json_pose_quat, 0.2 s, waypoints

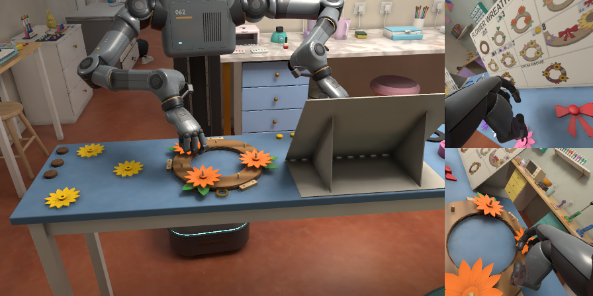R 605 -86 61, 0 -2 -100, 86 50 -1, 12, tips 17 26 107, 26 66 109, 6 44 74, -13 40 66. L 524 378 87, 0 0 -100, -82 -58 0, 12, tips 17 -26 107, 26 -66 109, 6 -43 75, -13 -41 67. Base. Camera 1541 -133 603, -86 13 -49, 16 99 -2
{"right": {"position": [0.605, -0.086, 0.061], "rotation": [0.005, 0.499, 0.867, -0.007], "gripper": 0.012, "thumb": [0.017, 0.026, 0.107], "index": [0.026, 0.066, 0.109], "middle": [0.006, 0.044, 0.074], "ring": [-0.013, 0.040, 0.066]}, "left": {"position": [0.524, 0.378, 0.087], "rotation": [0.000, 0.888, -0.460, 0.001], "gripper": 0.012, "thumb": [0.017, -0.026, 0.107], "index": [0.026, -0.066, 0.109], "middle": [0.006, -0.043, 0.075], "ring": [-0.013, -0.041, 0.067]}, "base": [0.000, 0.000, 0.000]}

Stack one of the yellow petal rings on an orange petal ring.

{"right": {"position": [0.597, -0.139, 0.058], "rotation": [0.001, 0.506, 0.862, -0.005], "thumb": [0.018, 0.027, 0.108], "index": [0.026, 0.067, 0.110], "middle": [0.006, 0.043, 0.075]}, "left": {"middle": [0.006, -0.044, 0.074]}}
